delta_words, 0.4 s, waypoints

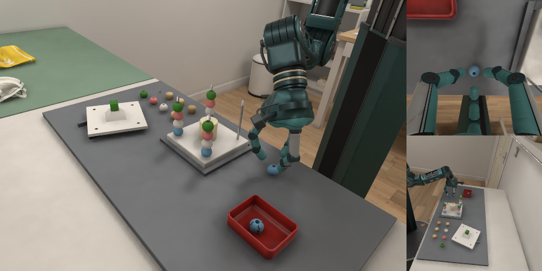R 174 367 477, 0 100 0, -20 0 98, 39, tips 0 -28 152, 24 14 152, -24 14 152. Base. Camera 429, 3 56 83, 100 -5 0

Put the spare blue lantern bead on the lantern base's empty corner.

R down 16 tipaway 0 close 1t500501500i500500500m501499500 B500500500
